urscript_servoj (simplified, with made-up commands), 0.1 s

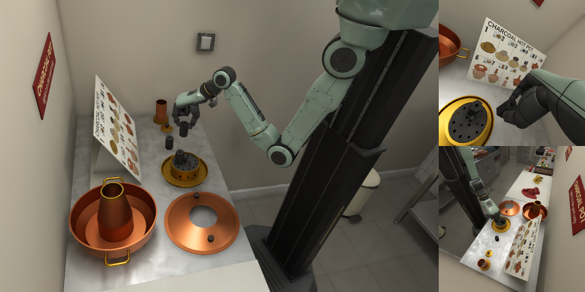R joints 57 5 126 10 -94 -13, 380 -368 207, 1 -1 -100, 76 -65 1, 14, tips 19 33 149, 20 78 150, 8 54 76, -13 51 68. Torso joints 729. Camera 824 536 942, -44 -63 -63, -87 47 14
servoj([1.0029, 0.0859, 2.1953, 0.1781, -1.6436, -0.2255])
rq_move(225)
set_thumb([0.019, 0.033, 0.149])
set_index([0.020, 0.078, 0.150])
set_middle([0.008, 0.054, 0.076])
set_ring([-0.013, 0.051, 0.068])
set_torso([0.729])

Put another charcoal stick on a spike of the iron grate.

servoj([0.9571, -0.0030, 2.2424, 0.1453, -1.6059, -0.1910])
rq_move(255)
set_thumb([0.021, 0.048, 0.145])
set_index([0.022, 0.064, 0.146])
